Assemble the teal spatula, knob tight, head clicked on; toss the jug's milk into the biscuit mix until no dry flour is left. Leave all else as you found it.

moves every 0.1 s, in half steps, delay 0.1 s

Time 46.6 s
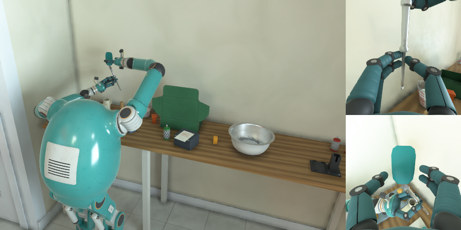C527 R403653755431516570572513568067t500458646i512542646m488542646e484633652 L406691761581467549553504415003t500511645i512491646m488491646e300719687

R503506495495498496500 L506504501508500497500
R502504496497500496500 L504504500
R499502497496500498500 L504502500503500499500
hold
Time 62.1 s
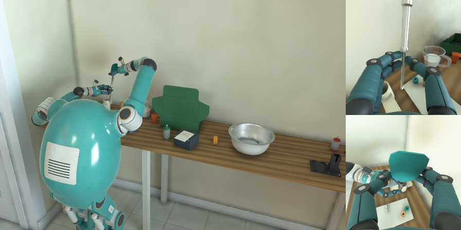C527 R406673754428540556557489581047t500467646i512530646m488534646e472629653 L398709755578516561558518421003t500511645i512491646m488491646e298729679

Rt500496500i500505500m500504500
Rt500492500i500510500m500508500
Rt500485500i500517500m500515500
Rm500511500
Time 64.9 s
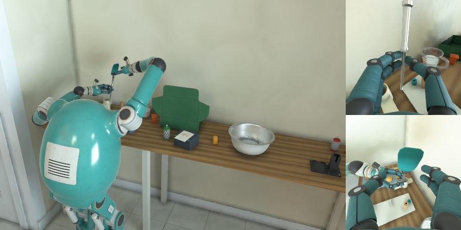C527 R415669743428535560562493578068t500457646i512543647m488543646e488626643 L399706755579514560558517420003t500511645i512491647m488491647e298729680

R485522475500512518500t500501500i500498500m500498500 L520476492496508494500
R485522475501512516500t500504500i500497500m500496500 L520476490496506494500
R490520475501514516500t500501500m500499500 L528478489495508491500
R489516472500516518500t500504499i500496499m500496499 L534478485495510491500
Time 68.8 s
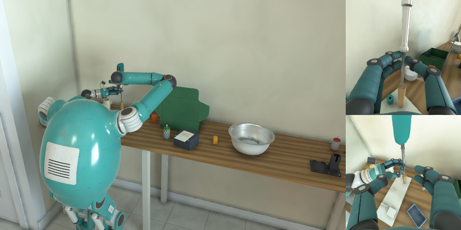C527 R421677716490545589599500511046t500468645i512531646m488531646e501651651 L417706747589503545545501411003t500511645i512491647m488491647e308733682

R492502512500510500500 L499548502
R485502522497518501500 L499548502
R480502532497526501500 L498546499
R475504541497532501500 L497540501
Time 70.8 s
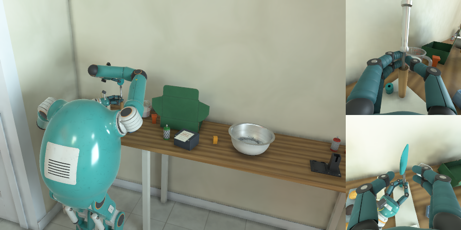C527 R412679737542550576587500451037t500473645i512526646m488527646e458650667 L417723747589503545545501411003t500511645i512491647m488491647e305736678

R503508526500526500500t500501500i500499500m500500501
R507512526500520500500t500505499i500496500m500497500
R513514524500514500500t500501500i500499500
R519516525500510500500t500504499i500497499m500496499
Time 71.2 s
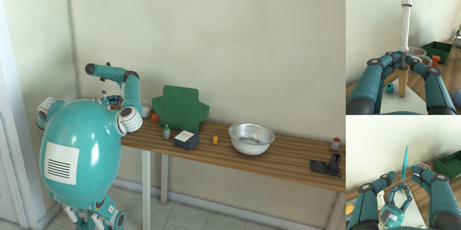C527 R413681743555550567578500437029t500477645i512522646m488525647e447653668 L417723747589503545545501411003t500511645i512491647m488491647e305736678

R518516522502508501500t500498500i500501500m500499500
R514514516502506501500
R511508510t500498501
R505504504
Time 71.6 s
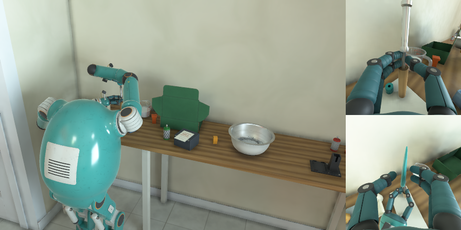C527 R416685747558550564574500432029t500476645i512522646m488523646e445656669 L417723747589503545545501411003t500511645i512491647m488491647e305736678

hold
hold
Rt500505500i500496500m500495500
hold
Rt500505500i500496500m500495500
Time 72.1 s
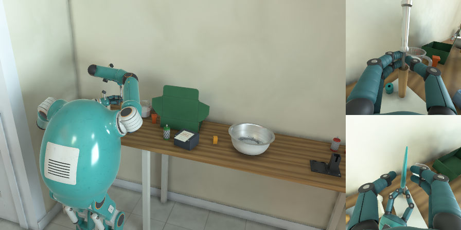C527 R417685747558550564574500433028t500477646i512522646m488522646e445656669 L417723747589503545545501411003t500511645i512491647m488491647e305736678

Rt500505500i500496500m500495500
Rt500505500i500496500m500495500
Rt500505500i500496500m500495500
Rt500505500i500496500m500495500
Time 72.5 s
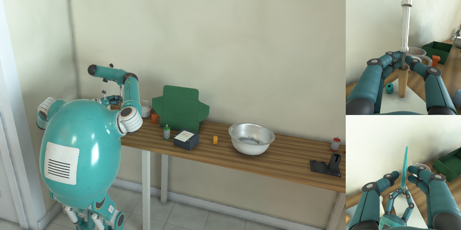C527 R417685747558550564574500433016t500483646i512517646m488516647e445656669 L417723747589503545545501411003t500511645i512491647m488491647e305736678

Rt500505500i500496500m500495500
Rt500505500i500496500m500495500
Rt500501500i500499500m500499500
Rt500507497i500496498m500496498
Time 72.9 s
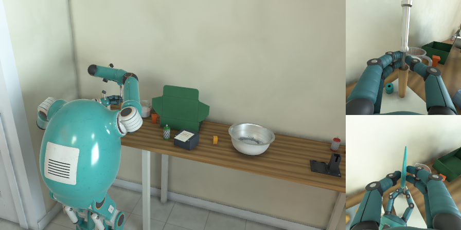C527 R417685747558550564574500433008t500488646i512514647m488512647e445656669 L417723747589503545545501411003t500511646i512491647m488491647e305736678

Rt500513494i500491496m500491496
Rt500517491i500488495m500487494
hold
Ri500488495m500487494
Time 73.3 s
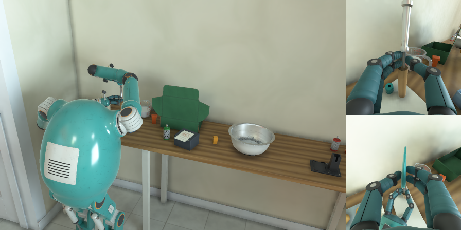C527 R417685747558550564574500433005t500490645i512513646m488511647e445656669 L417723747589503545545501411003t500511646i512491647m488491647e305736678

Rt500515493
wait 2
R499502502t500523487i500482492m500480491
R499504502t500531480i500475488m500473486
R499508502497500501500t500531479i500475487
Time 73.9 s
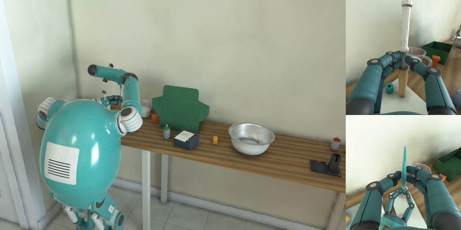C527 R417685747558550564574500433004t500490645i512512646m488511646e445656669 L417723747589503545545501411003t500511646i512491647m488491647e305736678

R498512504496500503500t500531479i500475487m500473485
R499514502496500503500
R500516500t500531480
R500516500500500500500
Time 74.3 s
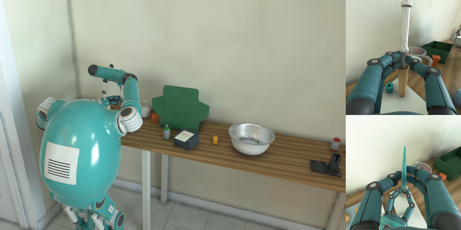C527 R417687748558552563574500432003t500491644i512512646m488511646e445657669 L417724747589503545545501411003t500511646i512491647m488491647e305736678

R498514499504500495500
R496510498508500493500
R496508498508500493500
R500502500501500498500
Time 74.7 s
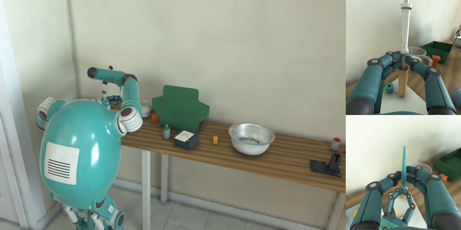C527 R416688747560547565574500432003t500491644i512512646m488511646e444658669 L417723747589503545545501411002t500511646i512492647m488492647e305736678

R502496501495500506500
R504496502495500506500
hold
hold
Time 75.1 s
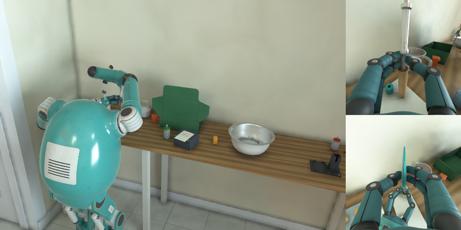C527 R416688747559550564574500432003t500491644i512512646m488511646e444658669 L417723747589502545545501411002t500511646i512492647m488492646e305736679

hold
Lt500494498i500504498m500504498
Lt500499500i500501500m500501500
Lt500502500i500498500m500498500
Lt500503500i500497500m500497500
Lt500504500i500496500m500496500
Lt500507500i500491500m500492500
Lt500513500i500483500m500486500
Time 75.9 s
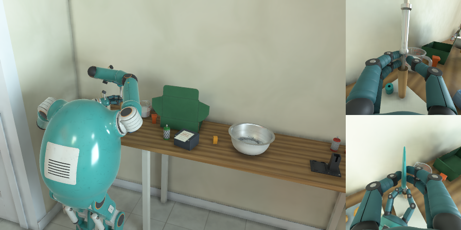C527 R416688748559550564574500432003t500491644i512512646m488511646e444658669 L417723747589502545545501411010t500515646i512488647m488488647e305736679

Li500484499
R500498500 Li500491500m500491500
Li500498500
hold
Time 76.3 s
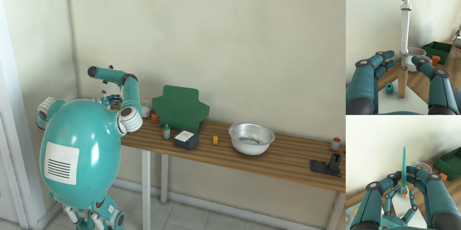C527 R416688748559550564574500432003t500491644i512512646m488511646e444658669 L417723747589502545545501411036t500527646i512473647m488474647e305736678

hold
L500502500499500502500i500501500
R500498500 L500508500498500504500
R500496500 L500516500496500509500
R500496500 L498526499493500514500
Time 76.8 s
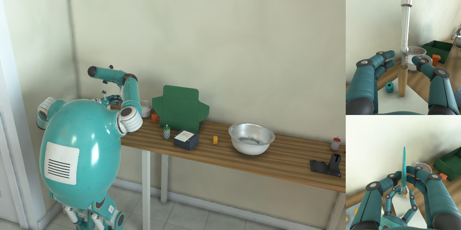C527 R416687748559550564574500432003t500491644i512512646m488511646e444658669 L417724747589505545545501410036t500527646i512474647m488474647e305736678

R500494500 L498528499490500515500
R500494500 L497530501490500515500
R500494500 L497526501493500514500
Rt500530481m500472484 L500518500495500511500e506504501
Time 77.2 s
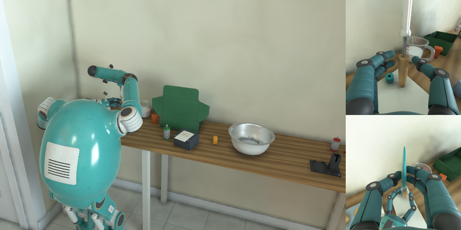C527 R416686748559550564574500432003t500491644i512512646m488511646e444657669 L416731747588518544544500410036t500527646i512474647m488474647e305735679

L500510500497500507500
hold
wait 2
Rt500526485i500479490m500476488 Lt500494500i500505500m500506500
Rt500522488i500482492m500479490
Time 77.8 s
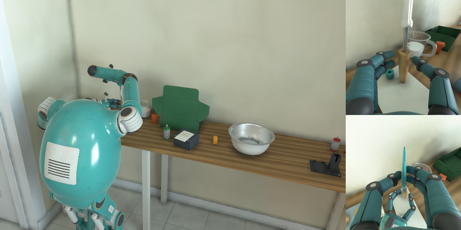C527 R416686748559550564574500432003t500490645i512512646m488511646e444657669 L416733747587523543544500410036t500527646i512474647m488474647e306736679

Rt500520490i500484493m500481491 Lt500494500i500505500
Rt500518491i500485494 Lt500494500i500505500m500506500
Rt500517492i500486495m500483492 Lt500494500i500505500m500506500
Rt500517492i500487495 Lt500499499i500505500m500506500
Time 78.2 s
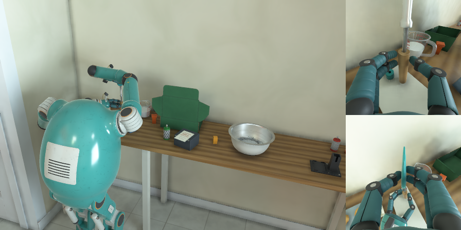C527 R416686748559550564574500432004t500490645i512512646m488511646e444657669 L416733747587523543544500410024t500521646i512480647m488480647e306736679

Rt500516493i500488495m500484493 Lt500497499i500501500m500501500
Rm500485493 Lt500491497i500505498m500505498
Rt500516493i500489495 Lt500484494i500509496m500509496
Lt500481492i500512495m500513494
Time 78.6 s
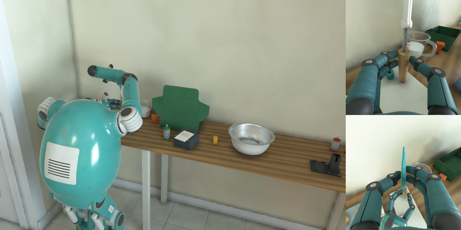C527 R416686748559550564574500432005t500489646i512511646m488511646e444657669 L416733747587523543544500410020t500519646i512482647m488483647e306736679

Rt500515493 L500496500
L500492500i500512496
Rm500486494 L500482500t500483493
L498474499
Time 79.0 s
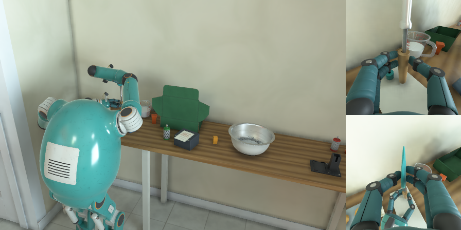C527 R416686748559550564574500432005t500489646i512511646m488511646e444657669 L416732747587523543544500410018t500518645i512482646m488483646e306735680

R500498500 L498470499
R500496500 L500468500
R500494500 L500468500
R500492500 L500468500
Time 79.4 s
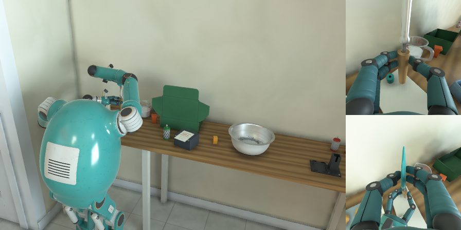C527 R416686748559550564574500432005t500489646i512511646m488511646e444657669 L416726747587523543544501410018t500517645i512482646m488483646e306734681

R500490500 L500474500
L501482498
R500496500500498500500 L500488500
R499498502500494500500 L498494504
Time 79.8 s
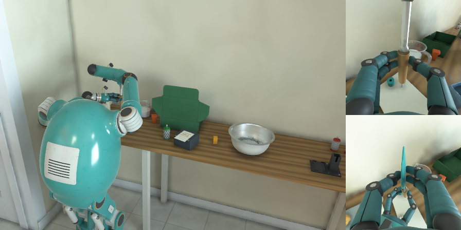C527 R416684748559550564574500432005t500489646i512511646m488511646e444656668 L416721747587523543544501410018t500517645i512482646m488483646e306732683

R499500506500486500500 L498498508498498499500
R500502509500480500500 L497500512
R503500512500474500500 L497500514501498498500
R501500516500470500500 L497500516
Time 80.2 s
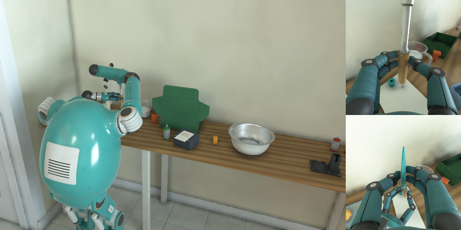C527 R416684749552550569580500440005t500489646i512511646m488511646e449655669 L416720748587523544545500411018t500517645i512482646m488483646e307731684

R499500515500468500500 L497500516500498500500
R499500515500468500500 L496500518500496500500
R501500516500468500500 L496500518500496500500
R501500516500466500500 L496498518
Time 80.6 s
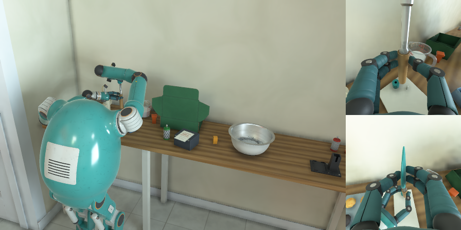C527 R416684753533550581593500463005t500489646i512511646m488511646e462655668 L415720753586522546547500412018t500517645i512482646m488483646e307731685

R499498515500468500500 L497498516500498500500
R499500515500472500500 L497500516500496500500
R499500511500476500500 L497500512
R500500509499484502500 L498500508
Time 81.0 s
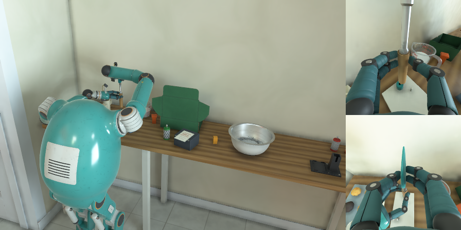C527 R415684756516549585598499482005t500489646i512511646m488511646e470655667 L414720756585522547549500413018t500517645i512482646m488483646e308730685

R500500504499490502500 L497498505
hold
R500500500 L500500500
Lt500484494i500513495
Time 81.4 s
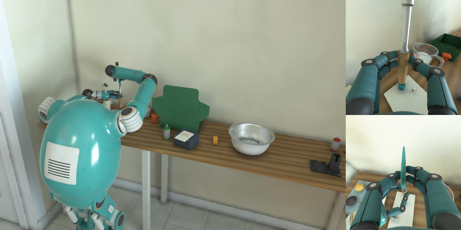C527 R415684758508550586600500491005t500489646i512511646m488511646e473656667 L414720757585523548549500413018t500517645i512482646m488483646e308729686

hold
Ri500490496
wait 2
R500502500 L500502500
R500506500 L500506500
R500510500 L500510500
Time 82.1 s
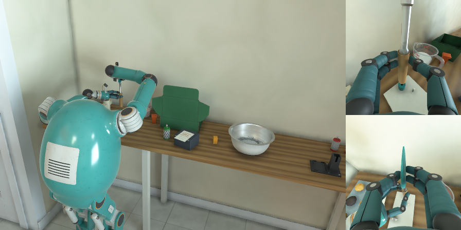C527 R415684758508550586600500491005t500489646i512511646m488511646e473656667 L414720757585523548549500413018t500517645i512482646m488483646e308730686

R500512500 L500512500
R500512500 L500512500
R500512500500502500500 L500510500
R500510500500504500500 L500510500
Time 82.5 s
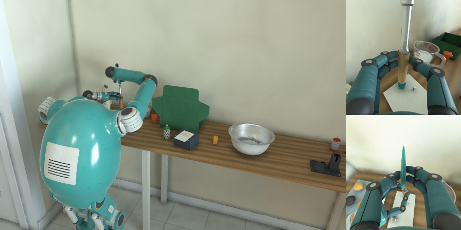C527 R415687758508550586600500491005t500489646i512511646m488511646e473658667 L414723757585523548549500413018t500517645i512482646m488483646e308730685

R500512500500504500500 L500510500
R500514500500506500500 L500510500
R500514500500510500500 L500510500
R497512501500514500500 L499508502
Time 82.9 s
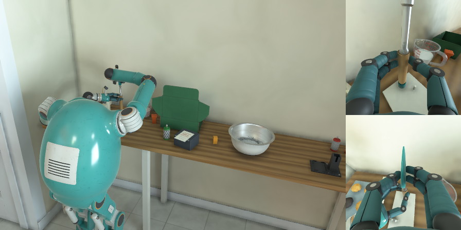C527 R415689758512550586599500486005t500489646i512511646m488511646e472659668 L414725757585523548549500413018t500517645i512482646m488483646e308731684

R497510501500518500500 L499504502
R496510503500526500500 L500504500
R496512503500530500500
R496514500500528500500 L499504502
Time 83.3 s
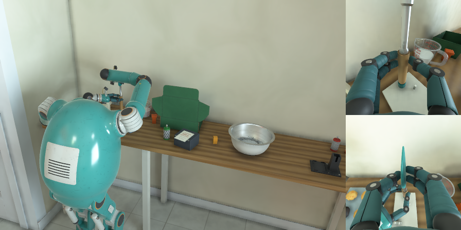C527 R415690758525549583596500471005t500489646i512511646m488511646e465659669 L414726757585522548549500413018t500517645i512483646m488483646e308732684

R497512501498526499500
R499508502498520499500 L499498502
R499502502498512499500 L499494502
R499492502 L499486502
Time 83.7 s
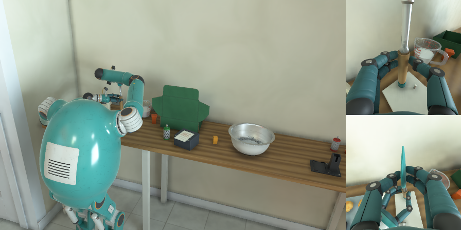C527 R414691758539549578589500455005t500489646i512511646m488511646e453660670 L414727757585523548549500413018t500518645i512483646m488483646e308732684

R499482502499502502500 L500480500
R500474500 L500474500
R501476498 L501476498
R502482501 L501484498
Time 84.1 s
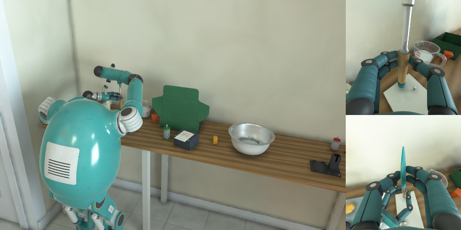C527 R414687758540550577589500454005t500489646i512511646m488511646e452658670 L414723757585523548549500413018t500518645i512483646m488483646e308730685

R502488501 L500492500
L500496500
hold
hold
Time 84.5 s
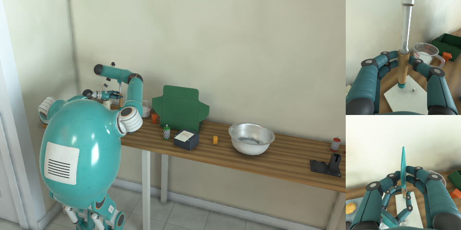C527 R415685758540550577589500454005t500489646i512511646m488511646e452657669 L414721757585523548549500413018t500518645i512483646m488483646e308729686

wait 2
Rt500524487i500484493m500479490 Lt500492497i500507498m500507498
Rt500532479i500477488m500473484 Lt500501500i500501500m500501500
Ri500476488m500472484 Lt500502500i500498500m500499500
Lt500502500i500497500m500497500
Lt500503500i500496500m500496500
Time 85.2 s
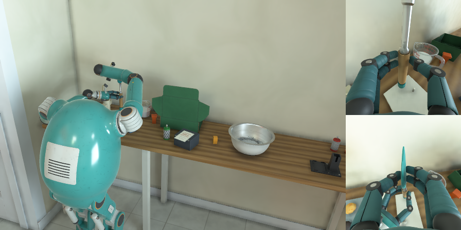C527 R415685758540550577589500454003t500490645i512511646m488511646e452657669 L414721757585523548549500413021t500520646i512482647m488482647e308730686

Lt500507500i500493500m500492500
hold
hold
Lm500498500
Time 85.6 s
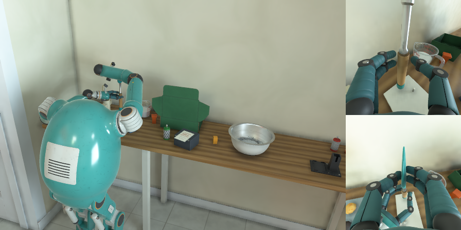C527 R415685758540550577589500454003t500490645i512511646m488511646e452657669 L414721757585522548549500413033t500525646i512476647m488476647e308730686

hold
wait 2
L496498498
L493496497
R500498500 L485492490
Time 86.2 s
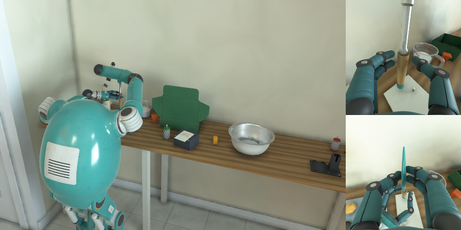C527 R415685758540550577589500454003t500490645i512511646m488511646e452657669 L414720757585522548549500413036t500527646i512474647m488474647e308729686

R500496500 L474486485
R498492499 L464478478491498496500
R498488499 L455474474477494487500
R501482498 L453470473468492480500
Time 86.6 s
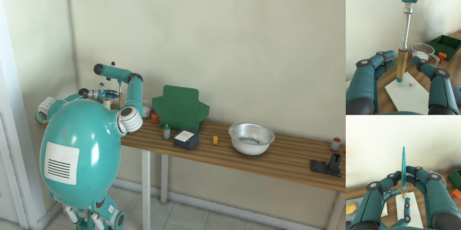C527 R415684758540550577589500454003t500490645i512511646m488511646e452657669 L407717753585523548550494414036t500527646i512474647m488474647e303728683

R506476496500500504500 L454468471460490478500
R515472496499500511500 L461462470456490476500
R528468493499498520500 L469454467454492475500
R538462490498496528500 L476444466451492476500
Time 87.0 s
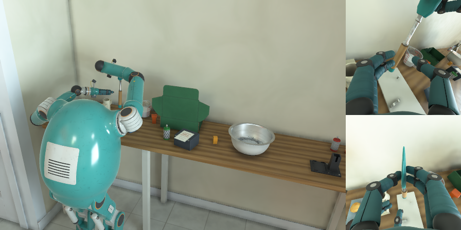C527 R417678757535553577589507455003t500490645i512511646m488511646e457653668 L397708746585523547552456427036t500527646i512474647m488474647e295728678

R546458487499496535500 L481436466450492476500
R551456487499498539500 L485432466448490475500e501484512
R551458487496496540500 L487434467445490476500e505482518
R552460485496496540500 L489434468443490475500
